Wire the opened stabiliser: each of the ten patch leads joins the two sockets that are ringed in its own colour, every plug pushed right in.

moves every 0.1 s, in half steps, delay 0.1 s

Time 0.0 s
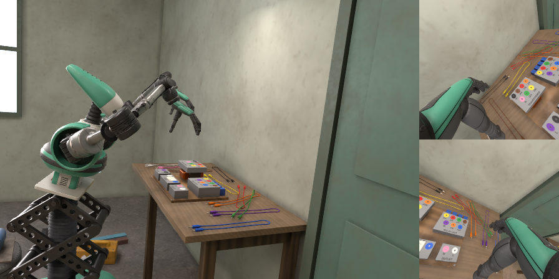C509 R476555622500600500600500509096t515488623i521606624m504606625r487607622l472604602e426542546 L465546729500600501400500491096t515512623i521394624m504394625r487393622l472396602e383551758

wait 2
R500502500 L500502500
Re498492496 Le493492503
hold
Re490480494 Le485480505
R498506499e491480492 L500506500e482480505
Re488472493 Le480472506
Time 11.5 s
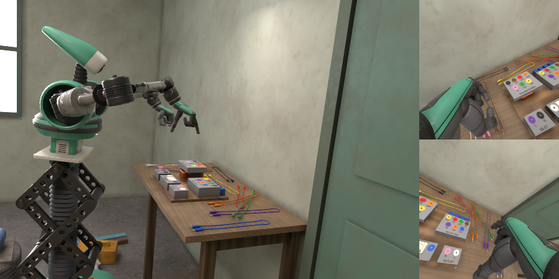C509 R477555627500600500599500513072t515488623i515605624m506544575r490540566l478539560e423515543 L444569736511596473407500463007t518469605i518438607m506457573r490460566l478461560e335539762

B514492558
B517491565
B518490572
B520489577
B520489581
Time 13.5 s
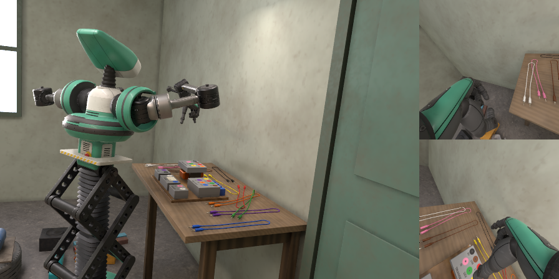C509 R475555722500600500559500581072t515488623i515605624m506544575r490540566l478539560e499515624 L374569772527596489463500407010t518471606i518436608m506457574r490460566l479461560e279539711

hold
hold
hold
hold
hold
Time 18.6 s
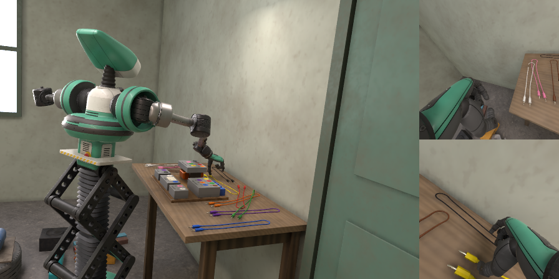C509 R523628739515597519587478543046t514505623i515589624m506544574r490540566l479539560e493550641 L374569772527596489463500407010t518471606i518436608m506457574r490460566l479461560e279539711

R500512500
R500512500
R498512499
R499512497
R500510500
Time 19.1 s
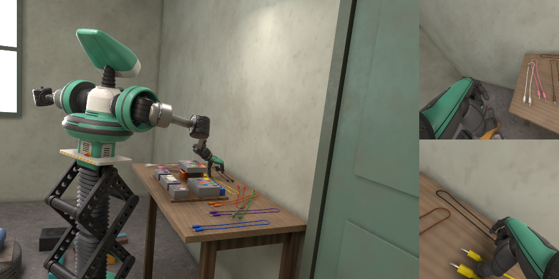C509 R522631739515597519587478543046t514505623i515589624m506544574r490540566l479539560e493552642 L374569772527596489463500407010t518471606i518436608m506457574r490460566l479461560e279539711

R500500500t499499500
hold
hold
Rt501500500
Rt501500500
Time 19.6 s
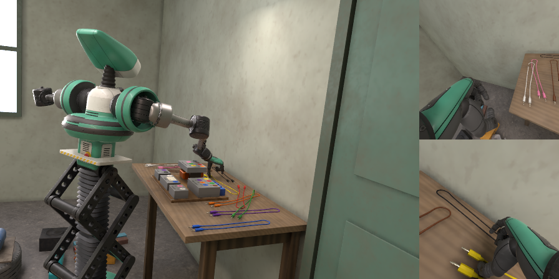C509 R522631739514597519587479543047t513504623i515589624m506544574r490540566l479539560e492552642 L374569772527596489463500407010t518471606i518436608m506457574r490460566l479461560e279539711

hold
R502500501
R511498505
R520496510
R523498512
R524498511
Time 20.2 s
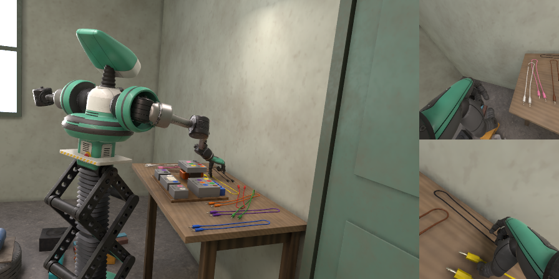C509 R525631740514597519587479544047t514504623i515589624m506544574r490540566l479539560e492552643 L374569772527596489463500407010t518471606i518436608m506457574r490460566l479461560e279539711

R524498511
R520498510
R513498506
R504496500t499500500
R495486497t501500500
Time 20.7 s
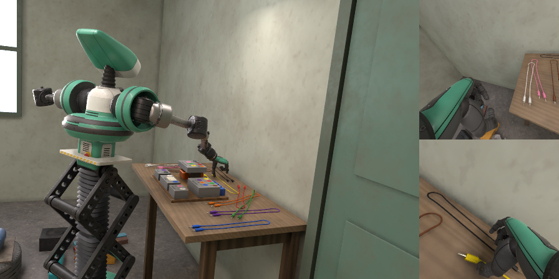C509 R530631742515597519587479543047t514504623i515589624m506544574r490540566l479539560e490553646 L374569772527596489463500407010t518471606i518436608m506457574r490460566l479461560e279539711

R489476495
R493466496t501500500
R497466498
R500476500
hold
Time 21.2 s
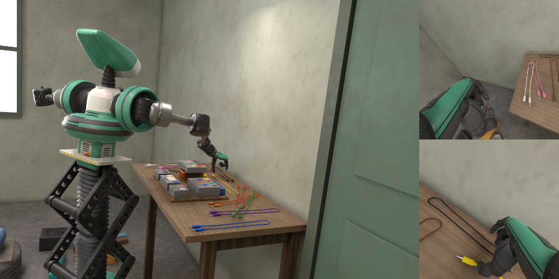C509 R528624742515597519587478543047t515504623i515589624m506544574r490540566l479539560e492550643 L374569772527596489463500407010t518471606i518436608m506457574r490460566l479461560e279539711

hold
hold
hold
R500486500497496501500
R499468502496492502500
R500440504493482507500
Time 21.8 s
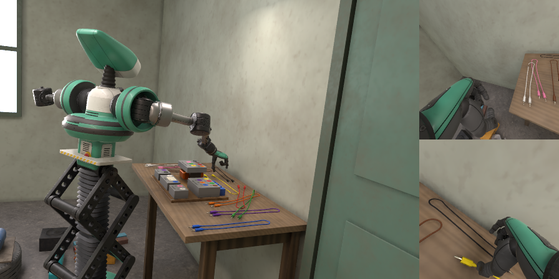C509 R528622742514597518587479545047t515504623i515589624m506544574r490540566l479539560e493549643 L374569772527596489463500407010t518471606i518436608m506457574r490460566l479461560e279539711

R498424506490470512500
R496428510490454515500
R495452511494444513500
R494502513504442505500
R494548510511444498500
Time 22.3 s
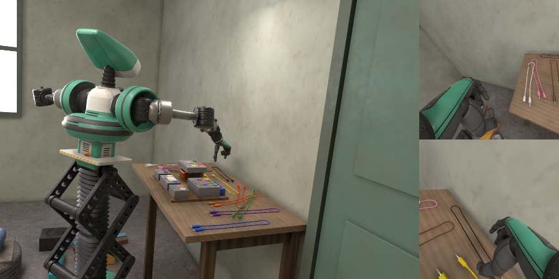C509 R527607744499599514566490574047t515504623i515589624m506544574r490540566l479539560e497540638 L373569772527596489463500407010t518471606i518436608m506457574r490460566l479461560e279539711

R492580505514456492500
R496582502514470490500
R496566502510484492500
R497540501506492494500
R498518499
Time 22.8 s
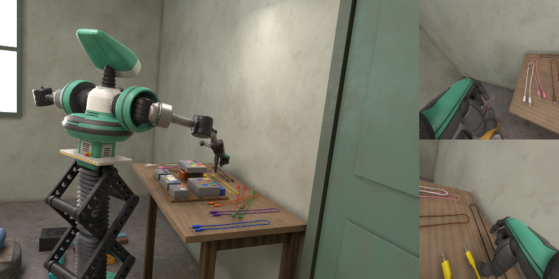C509 R525624746500597523541479589047t515504623i515589624m506544574r490540566l479539560e495551637 L374569772527596489463500407010t518471606i518436608m506457574r490460566l479461560e279539711

hold
R500500500
hold
hold
R492510502
R483520504
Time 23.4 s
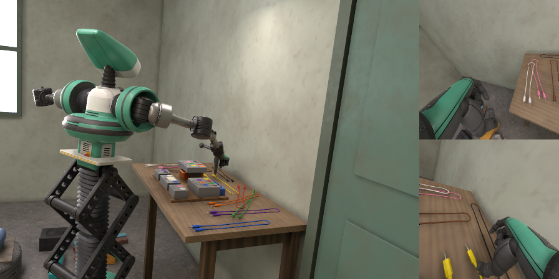C509 R525626746501597524541478589047t515504623i515589624m506544574r490540566l479539560e495552637 L374569772527596489463500407010t518471606i518436608m506457574r490460566l479461560e279539711

R485524502
R494520501
R500512500
R499506497
R488502493
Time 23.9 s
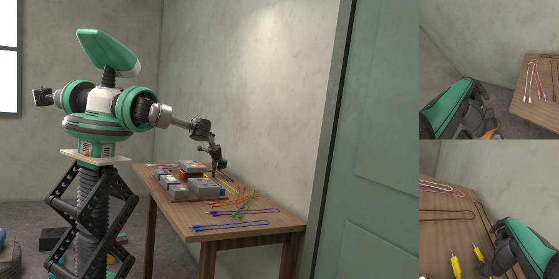C509 R523631746501597524541478589047t515504623i515589624m506544574r490540566l479539560e493554639 L374569772527596489463500407010t518471606i518436608m506457574r490460566l479461560e279539711

R478502486
R471500482
R470500481
R470498484
R472500485
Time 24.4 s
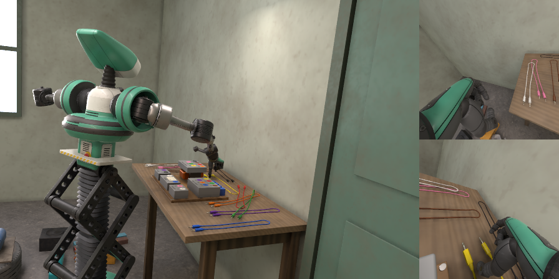C509 R517631743501597524541478589047t515504623i515589624m506544574r490540566l479539560e496555633 L374569772527596489463500407010t518471606i518436608m506457574r490460566l479461560e279539711

R482498491
R493496496
R504488500
R510478504
R508468505
